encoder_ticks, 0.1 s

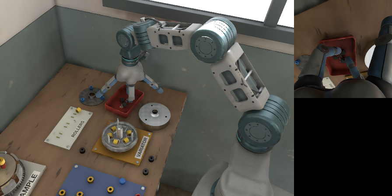R joints 81 -77 40 76 0 64 -134, 554 -199 39, 0 0 -100, -64 77 0, 22, tips 0 -20 157, 121 0 141, 0 21 157, -119 0 142. Torso joints 486. Camera 130 449 764, 34 -64 -69, -86 -52 5
2969,1173,2507,2911,2054,2774,521,22,0,-20,157,121,0,141,0,21,157,-119,0,142,486

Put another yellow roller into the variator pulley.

2922,1196,2505,2880,2054,2808,591,22,0,-20,157,124,0,138,0,20,157,-123,0,139,486
